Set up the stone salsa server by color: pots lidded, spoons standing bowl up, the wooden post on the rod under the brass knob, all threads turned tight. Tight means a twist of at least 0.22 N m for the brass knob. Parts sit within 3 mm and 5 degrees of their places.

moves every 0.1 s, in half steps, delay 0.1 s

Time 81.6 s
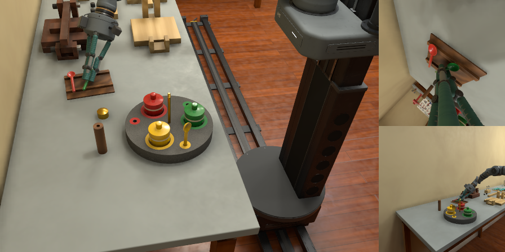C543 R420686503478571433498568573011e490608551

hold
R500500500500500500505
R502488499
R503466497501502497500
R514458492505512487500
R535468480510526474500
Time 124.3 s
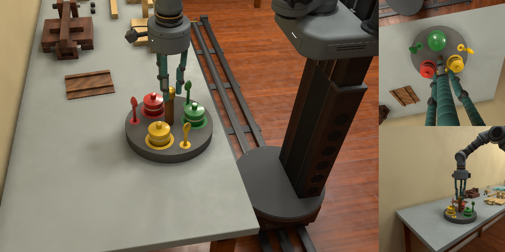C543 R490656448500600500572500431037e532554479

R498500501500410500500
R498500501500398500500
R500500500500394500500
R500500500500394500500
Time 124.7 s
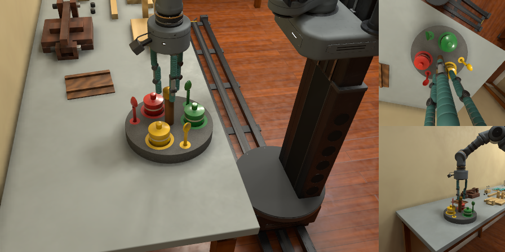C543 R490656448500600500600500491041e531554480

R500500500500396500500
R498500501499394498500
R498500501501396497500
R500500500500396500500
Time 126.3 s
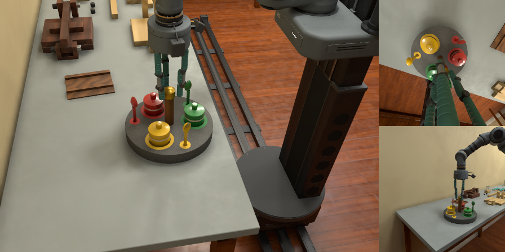C543 R490656449500600500400500507041e527555486

R500500500500396500500
R500500500500396500500
R500500500502396499500
R500500500502396499500
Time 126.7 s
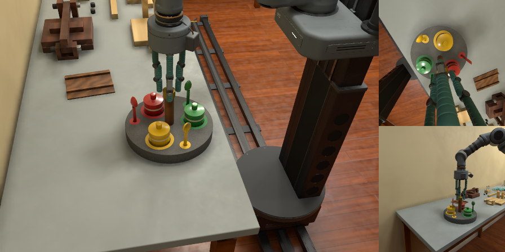C543 R490656449500600500431500428041e526556487

R500500500500396500500
R500500500500396500500
R500500500500402500500
R500500500500438500500
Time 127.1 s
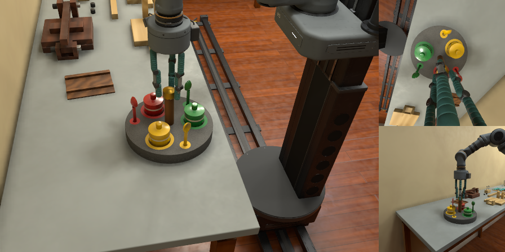C543 R490656449500600500492500400041e526557488

hold
hold
hold
R500500500500516500489
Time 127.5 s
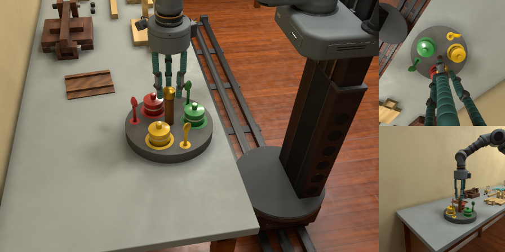C543 R490656448500600500510500401041e526557488

R500500500500536500500
R500500500500564500500
R500500500500590500500
R500500500500602500500
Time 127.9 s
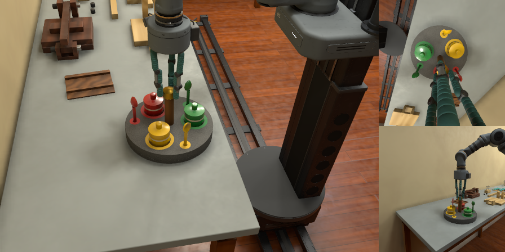C543 R490656449500600500474500403033e526557488

R500500500500604500500
R500500500500606500496
R500500500500604500500
R500500500498604501500
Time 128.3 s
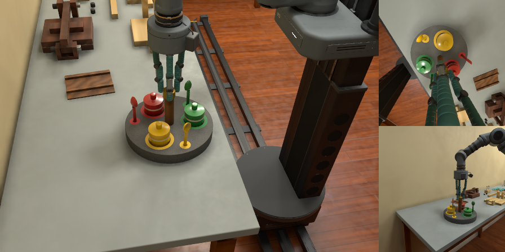C543 R490656449500600500413500450033e526556487

R500500500498606501500
R500500500500604500500
R500500500500604500500
R500500500500604500500
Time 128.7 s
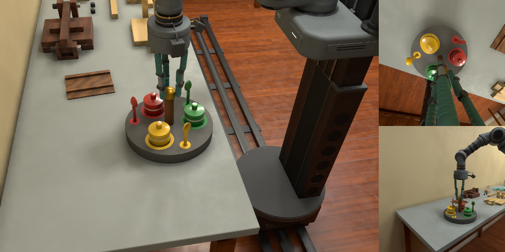C543 R490656449500600500403500526033e527555486

R500500500500606500500
R500500500500606500500
R500500500500606500500
R500500500500602500500
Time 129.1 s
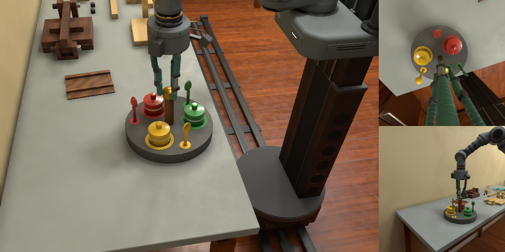C543 R490656449500600500451500587033e528555485

R500500500500604500500
R500500500500604500500
R500500500500604500500
R500500500500606500500
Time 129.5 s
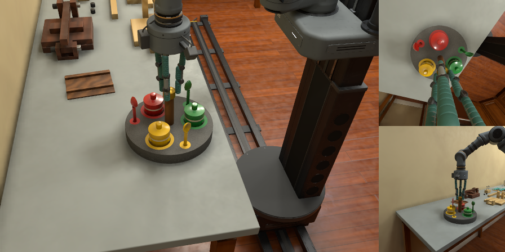C543 R490656449501600500527500596033e528554483

R500498500500604500500
R500498500500604500500
R500498500500604500500
R500498500500604500500
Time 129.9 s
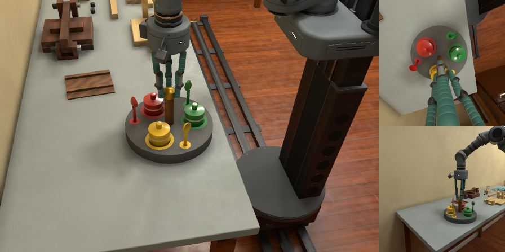C543 R490656449501600500587500549033e529554482

R500498500500604500500
R500498500500604500500
R500498500500604500500
R500498500500604500500
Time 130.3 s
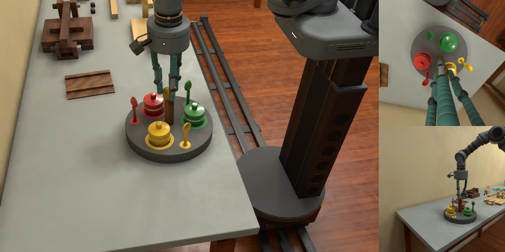C543 R489656449500600499596499473033e531554480

R500498500500598500500
R502498499500560500500
R500498500500522500500
hold
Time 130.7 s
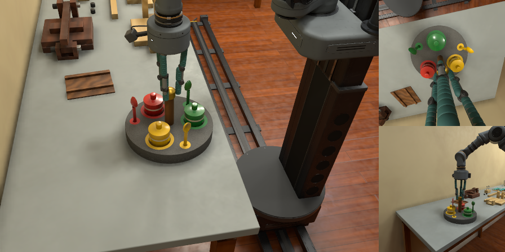C543 R489656449500600499567499426033e532554479

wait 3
R502496499
hold
hold
R502496499500484500510
R502496499500464500508
R500496500500436500500
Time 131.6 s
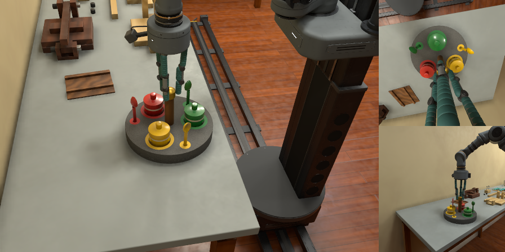C543 R490656448500600499573499431036e532554479

R499500503502410499500
R499502503500398500500
R500502500500396500500
R500500500500396500500
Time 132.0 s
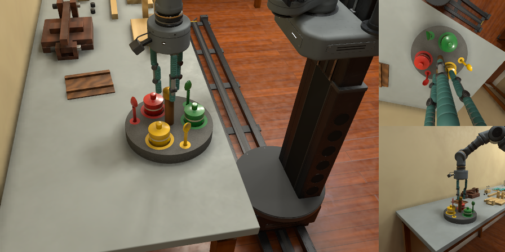C543 R490656449500600500600500502041e531554480

R500500500500396500500
R500500500499396498500
R500500500499396498500
R498500501500398500500
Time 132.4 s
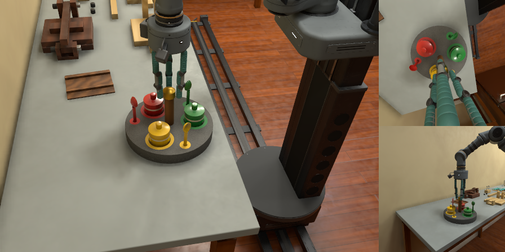C543 R490655448500600500576500565041e530554482

R500500500500396500500
R500500500500394500500
R500500500500396500500
R500500500500396500500
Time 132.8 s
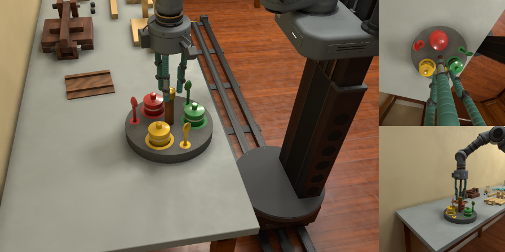C543 R490655448500600500508500600041e529554483

R500500500499396498500
R500500500499394498500
R500500500500396500500
R500500500500396500500
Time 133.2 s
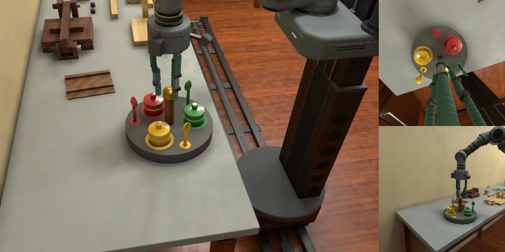C543 R490655449500600499435501576041e528554485

R500500500500396500500
R498500501500396500500
R500500500500396500500
R500500500500396500500
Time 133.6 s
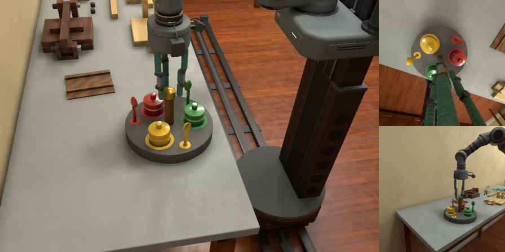C543 R489655449500600499400500508041e527555486

R500500500500396500500
R500500500502394499500
R500500500502396499500
R502500499500396500500
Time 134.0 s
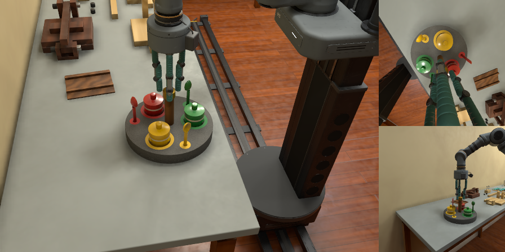C543 R490655449500600500424500434041e526556487

R500500500500396500500
R500500500500396500500
R500500500500402500500
R500500500500438500500
